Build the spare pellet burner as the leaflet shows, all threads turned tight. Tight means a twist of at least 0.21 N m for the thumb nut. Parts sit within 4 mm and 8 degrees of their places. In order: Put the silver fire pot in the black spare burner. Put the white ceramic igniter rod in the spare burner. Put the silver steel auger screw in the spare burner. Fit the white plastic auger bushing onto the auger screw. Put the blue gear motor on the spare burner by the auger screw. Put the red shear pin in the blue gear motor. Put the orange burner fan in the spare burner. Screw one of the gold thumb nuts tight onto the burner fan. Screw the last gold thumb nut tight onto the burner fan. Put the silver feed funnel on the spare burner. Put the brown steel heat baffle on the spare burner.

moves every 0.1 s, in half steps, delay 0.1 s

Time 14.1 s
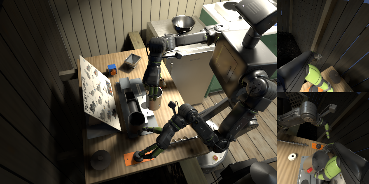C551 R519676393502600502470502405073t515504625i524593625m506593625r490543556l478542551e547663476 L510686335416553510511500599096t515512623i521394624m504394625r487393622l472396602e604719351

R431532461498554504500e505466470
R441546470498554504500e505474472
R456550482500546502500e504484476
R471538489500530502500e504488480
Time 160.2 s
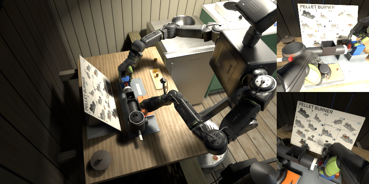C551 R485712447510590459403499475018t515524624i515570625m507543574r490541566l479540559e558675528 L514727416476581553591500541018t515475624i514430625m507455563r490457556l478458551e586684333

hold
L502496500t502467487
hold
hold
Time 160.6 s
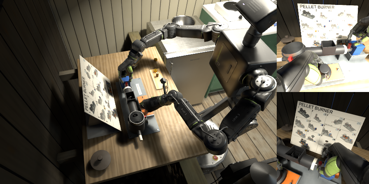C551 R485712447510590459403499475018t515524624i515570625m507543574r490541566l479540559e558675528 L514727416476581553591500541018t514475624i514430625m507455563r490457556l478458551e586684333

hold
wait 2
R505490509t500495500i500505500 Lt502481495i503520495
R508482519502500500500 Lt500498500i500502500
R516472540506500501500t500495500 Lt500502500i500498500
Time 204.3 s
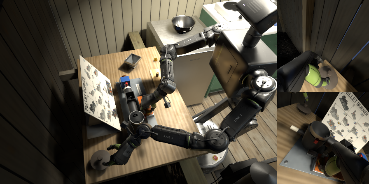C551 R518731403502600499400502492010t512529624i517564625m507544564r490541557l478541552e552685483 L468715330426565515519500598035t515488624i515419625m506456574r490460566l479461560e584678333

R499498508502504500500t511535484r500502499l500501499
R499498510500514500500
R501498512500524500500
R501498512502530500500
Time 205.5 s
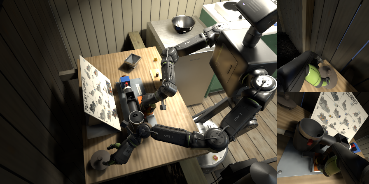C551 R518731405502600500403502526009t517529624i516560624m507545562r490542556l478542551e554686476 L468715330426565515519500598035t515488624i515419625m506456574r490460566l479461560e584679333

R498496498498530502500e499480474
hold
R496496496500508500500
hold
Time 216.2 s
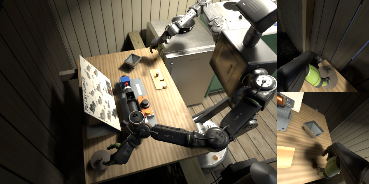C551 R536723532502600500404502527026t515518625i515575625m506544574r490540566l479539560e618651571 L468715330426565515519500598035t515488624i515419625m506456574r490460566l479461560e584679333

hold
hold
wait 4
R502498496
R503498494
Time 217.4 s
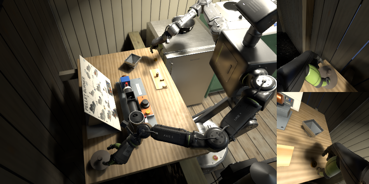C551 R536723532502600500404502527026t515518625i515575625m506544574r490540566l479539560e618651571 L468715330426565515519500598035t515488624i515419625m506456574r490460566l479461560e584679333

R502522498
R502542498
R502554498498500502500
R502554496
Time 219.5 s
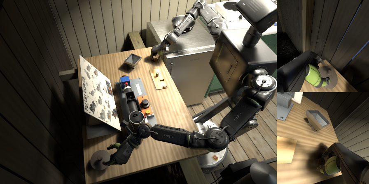C551 R536739532501600499404501527012t515527624i515565625m506544573r490540565l479539559e613656570 L468715330426565515519500598035t515488624i515419625m506456574r490460566l479461560e584679333

R502494498t502518495i503484495
R500488496t502518495i503483495m500500497r500500497l501501497
R497478486500498500500m500500497r500500497l501501497
R493468469500494500500m500500497
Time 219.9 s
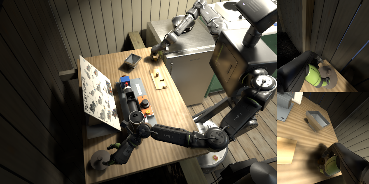C551 R536737531501600499404501526011t515528624i516565625m506544570r490540562l479540555e613655570 L468715330426565515519500598035t515488624i515419625m506456574r490460566l479461560e584679333

R487460445500488500500m500500497r500500497l500500498
R482456422500482500500
R477456405502478500500m500500497r500501497l500500498
R476456399502476500500
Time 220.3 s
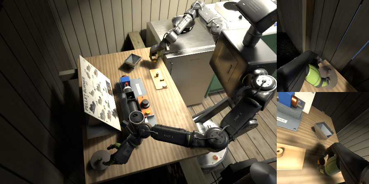C551 R532729515501600500401501515011t515528624i516565625m507544567r490540559l479540553e605660568 L468715330426565515519500598035t515488624i515419625m506456574r490460566l479461560e584679333

R474462395500474500500e422526474
R474472393498474500500m500501498r499501498l500501499
R474482393500474500500
R474494391500474500500
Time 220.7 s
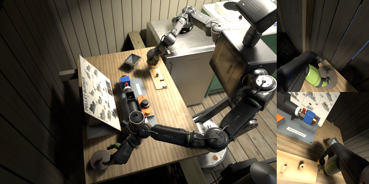C551 R527723493502600500400502496011t515528624i516565625m507545564r490542557l479541552e588666561 L468715330426565515519500598035t515488624i515419625m506456574r490460566l479461560e584679333

R472496391500474502500
R472496391500474502500m500500499r500502499l500501499
R472496391500474500500e422518432
R473496389498474500500e427512427
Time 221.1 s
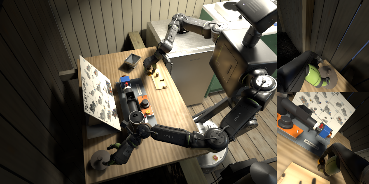C551 R520723469502600501403502476011t515528624i516565625m507545563r490543556l478542551e571672547 L468715330426565515519500598035t515488624i515419625m506456574r490460566l479461560e584679333

R473494389498474502500
R474492391500474502500
R474490395500474500500
R475492403500476500500
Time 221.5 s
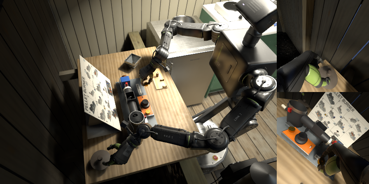C551 R514722442502600501410502456011t515528624i516565625m507545563r490543556l478542551e558674530 L468715330426565515519500598035t515488624i515419625m506456574r490460566l479461560e584678333

R478502419498482502500
R483512444498488502500e479504452
R489516471500492502500
R495514491
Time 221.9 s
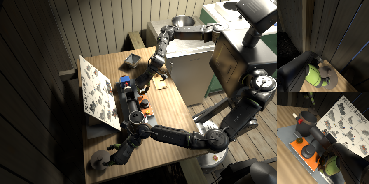C551 R510724432502600501414502448011t515528624i516565625m507545563r490543556l478542551e553674519 L468715330426565515519500598035t515488624i515419625m506456574r490460566l479461560e584679333

R500510500
hold
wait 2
Rt503517495
hold
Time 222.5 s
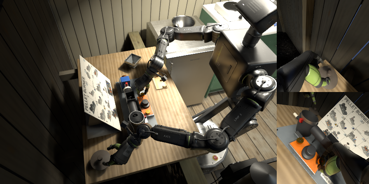C551 R510726432501600501415501448011t515528624i516565625m507545563r490543556l478542551e553675518 L468715330426565515519500598035t515488624i515419625m506456574r490460566l479461560e584679333

hold
hold
hold
R502498502
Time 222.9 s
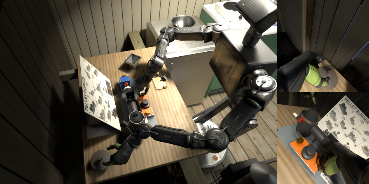C551 R510726432501600501415501448011t516528624i516565625m507545563r490543556l478542551e553675518 L468715330426565515519500598035t515488624i515419625m506456574r490460566l479461560e584679333

R502498504
hold
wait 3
R504500502
R504502502502500500500
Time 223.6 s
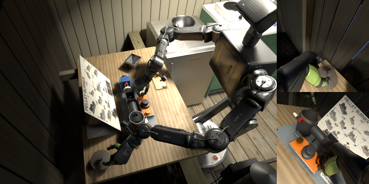C551 R510726432501600501414501448011t516528624i516565625m507545563r490543556l478542551e553676519 L468715330426565515519500598035t515488624i515419625m506456574r490460566l479461560e584679333

R504502502504500502500
R502502502
R502506502
R502508502
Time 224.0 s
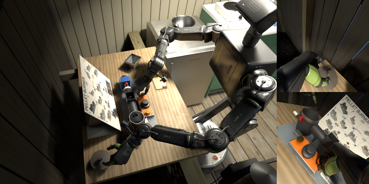C551 R510727432500600503415501448011t516528624i516565625m507545563r490543556l478542551e553676518 L468715330426565515519500598035t515488624i515419625m506456574r490460566l479461560e584679333

R502508500
R502498502
R502496502
hold
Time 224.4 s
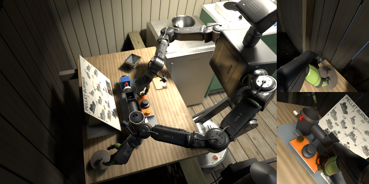C551 R510727432500600503414501448011t516528624i516565625m507545563r490543556l478542551e553676518 L468715330426565515519500598035t515488624i515419625m506456574r490460566l479461560e584679333

hold
R504498500
hold
R504498500500506500500
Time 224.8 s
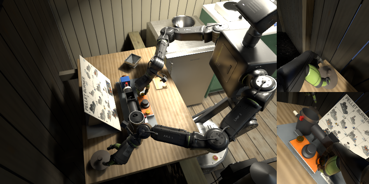C551 R510727432500600503414501449011t516528624i516565625m507545563r490543556l478542551e553676518 L468715330426565515519500598035t515488624i515419625m506456574r490460566l479461560e584679333

R502498500500520500500
R502500500500534500500
R502500500500540500500
R502498500500534500500
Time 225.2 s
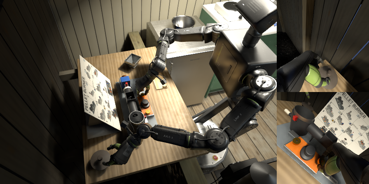C551 R510728432501600502405502468011t516528624i516565625m507545563r490543556l478542551e552678515 L468715330426565515519500598035t515488624i515419625m506456574r490460566l479461560e584679333

hold
hold
R502498504500500502500
hold
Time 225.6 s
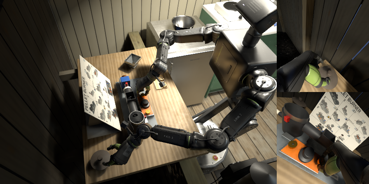C551 R510728432501600502403501475011t516528624i516565625m507545563r490543556l478542551e552678513 L468715330426565515519500598035t515488624i515419625m506456574r490460566l479461560e584679333

R502496502t500517495i502483494
R502494500
R502492500
R502492502
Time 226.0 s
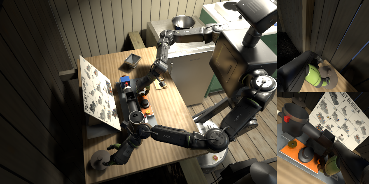C551 R510727432500600502403501475011t515528624i515565625m507545563r490543556l478542551e552678513 L468715330426565515519500598035t515488624i515419625m506456574r490460566l479461560e584679333

R502492502
hold
hold
hold
R502498502500496500500
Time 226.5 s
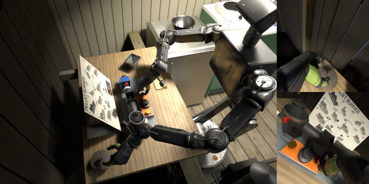C551 R510726432500600502403501475011t515528624i515565625m507545563r490543556l478542551e552678513 L468715330426565515519500598035t515488624i515419625m506456574r490460566l479461560e584679333

R504498500500486500500
R504498500500474500500
R504498500500466500500
R504500502500468500500
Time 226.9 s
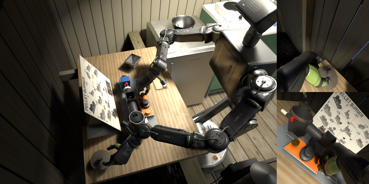C551 R511727432500600503410501456011t515528624i515565625m507545563r490543556l478542551e553677516 L468715330426565515519500598035t515488624i515419625m506456574r490460566l479461560e584679333

R502502502500476500500e501492510
R502506500500486500500
R502508500
R502510502
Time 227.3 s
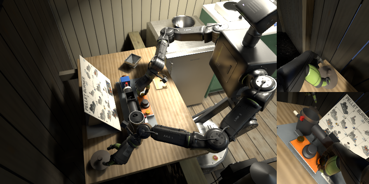C551 R510728432500600503415501448011t515528624i515565625m507545563r490543556l478542551e553677518 L468715330426565515519500598035t515488624i515419625m506456574r490460566l479461560e584679333

R502510502
R504508502
R504506500
R502506502500506500500
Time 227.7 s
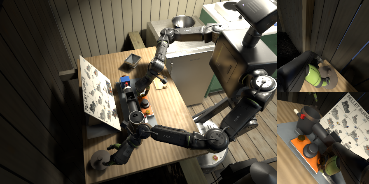C551 R510730432500600503414501448011t515529624i515565625m507545563r490543556l478542551e553678518 L468715330426565515519500598035t515488624i515419625m506456574r490460566l479461560e584679333

R504496502500500500500
R504496504
hold
hold
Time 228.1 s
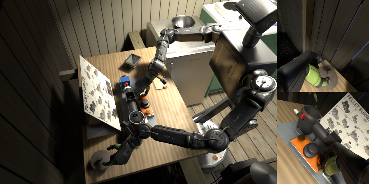C551 R511730432500600503414501448011t515529624i515565625m507545563r490543556l478542551e554678518 L468715330426565515519500598035t515488624i515419625m506456574r490460566l479461560e584679333

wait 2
R504500504500516500500
R504500504500530500500
R504500502500524500500
hold
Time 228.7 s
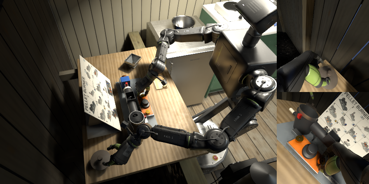C551 R511730432500600503409501460011t515529624i515565625m507545563r490543556l478542551e553679516 L468715330426565515519500598035t515488624i515419625m506456574r490460566l479461560e584679333

hold
R504498504500508498500t501512497i502486496
R501498506500516498500t501504499i501495499
R501498506498520498500t500499500i500501500
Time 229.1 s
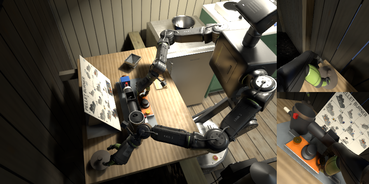C551 R511730432501600502406502466012t515529624i515566625m507545563r490543556l478542551e553680515 L468715330426565515519500598035t515488624i515419625m506456574r490460566l479461560e584679333

R502496502498520498500t500497500i500503500
R505496486498514498500
R511496473
R522498480t500499500
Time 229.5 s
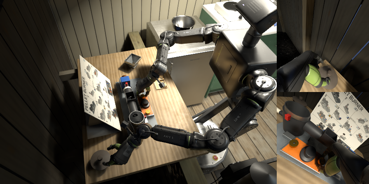C551 R511730430503600501403503476016t515526624i515569625m507545563r490543556l478542551e552681510 L468715330426565515519500598035t515488624i515419625m506456574r490460566l479461560e584679333

R528498501t500499500m500499505r500499502l500499501
R522498524m500498507r500498506l501498505e504492522
R508498539t500499500m500498507r500498504l500498504e507490533
R497498552m500500505
